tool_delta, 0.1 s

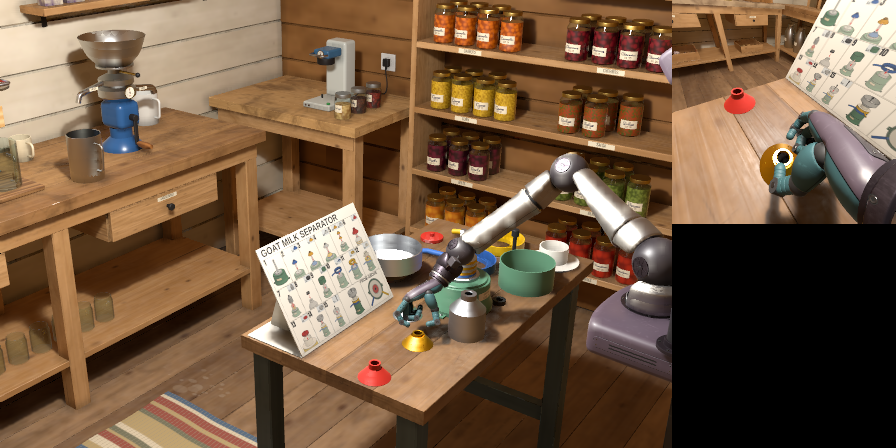R 216 1131 1959, -1 87 -50, -100 0 3, 25, tips 16 19 106, 16 75 108, 7 43 74, -10 40 66, -22 39 59. Base. Camera 1178, 0 39 92, 100 0 0

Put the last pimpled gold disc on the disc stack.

R497500504500500500501t500500500i500500500m500500500r500500500l500500500
